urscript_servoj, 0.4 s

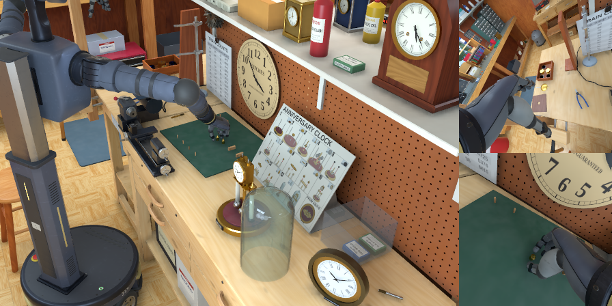R joints 74 83 -112 105 27 -36 99, 467 -474 23, 10 14 -99, 84 -54 0, 14, tips 15 27 124, 15 67 125, 7 43 74, -10 40 66, -21 39 60. L joints 108 43 -72 102 78 -98 56, 540 176 456, 0 0 -100, -100 0 0, 96, tips 15 12 123, 21 -106 124, 4 -106 125, -13 -107 122, -28 -104 102. Torso joints 721. Base. Camera -1114 -1381 1111, 74 40 -54, 48 -88 0
servoj([1.2897, 1.4546, -1.9593, 1.8319, 0.4684, -0.6306, 1.7303]) # right
rq_move(219) # right
set_thumb([0.015, 0.027, 0.124]) # right
set_index([0.015, 0.067, 0.125]) # right
set_middle([0.007, 0.043, 0.074]) # right
set_ring([-0.010, 0.040, 0.066]) # right
set_little([-0.021, 0.039, 0.060]) # right
servoj([1.8902, 0.7500, -1.2492, 1.7848, 1.3576, -1.7107, 0.9816]) # left
rq_move(0) # left
set_thumb([0.015, 0.012, 0.123]) # left
set_index([0.021, -0.106, 0.124]) # left
set_middle([0.004, -0.106, 0.125]) # left
set_ring([-0.013, -0.107, 0.122]) # left
set_little([-0.028, -0.104, 0.102]) # left
set_torso([0.721])
set_base([0.000, 0.000, 0.0000])

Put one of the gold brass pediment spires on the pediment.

servoj([1.2885, 1.4533, -1.9599, 1.8305, 0.4672, -0.6298, 1.7318]) # right
rq_move(234) # right
set_thumb([0.015, 0.031, 0.124]) # right
set_index([0.015, 0.062, 0.125]) # right
set_ring([-0.010, 0.040, 0.067]) # right
servoj([1.8901, 0.7483, -1.2498, 1.7826, 1.3571, -1.7106, 0.9810]) # left
set_base([0.000, 0.000, 0.0004])
